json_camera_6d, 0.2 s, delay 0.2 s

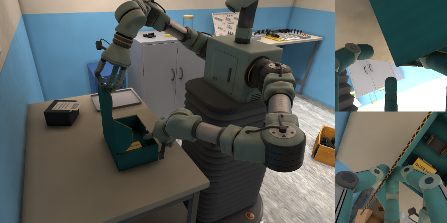R -203 -78 777, -39 87 30, 81 17 56, 0, tips 0 -10 147, 5 5 146, -5 5 146. L -41 94 917, -34 24 91, -90 19 -39, 52, tips 0 35 147, 29 -17 147, -29 -17 147. Base. Camera 602, 3 -87 -50
{"right": {"position": [-0.203, -0.078, 0.777], "rotation": [-0.434, -0.462, 0.774, 0.814, 0.168, 0.557], "gripper": 0.000, "thumb": [0.000, -0.010, 0.147], "index": [0.005, 0.005, 0.146], "middle": [-0.005, 0.005, 0.146]}, "left": {"position": [-0.041, 0.094, 0.917], "rotation": [0.269, 0.951, -0.150, -0.901, 0.194, -0.389], "gripper": 0.052, "thumb": [0.000, 0.035, 0.147], "index": [0.029, -0.017, 0.147], "middle": [-0.029, -0.017, 0.147]}, "base": [0.000, 0.000, 0.000]}

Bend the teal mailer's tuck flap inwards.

{"right": {"position": [-0.189, -0.074, 0.787], "rotation": [-0.439, -0.461, 0.771, 0.675, 0.398, 0.622], "gripper": 0.024, "thumb": [0.000, 0.013, 0.131], "index": [-0.021, -0.012, 0.123], "middle": [0.020, -0.011, 0.123]}, "left": {"position": [-0.041, 0.093, 0.917], "rotation": [0.269, 0.951, -0.150, -0.901, 0.194, -0.388], "gripper": 0.051, "thumb": [0.000, 0.032, 0.146], "index": [0.029, -0.017, 0.147], "middle": [-0.029, -0.017, 0.147]}, "base": [0.000, 0.000, 0.000]}
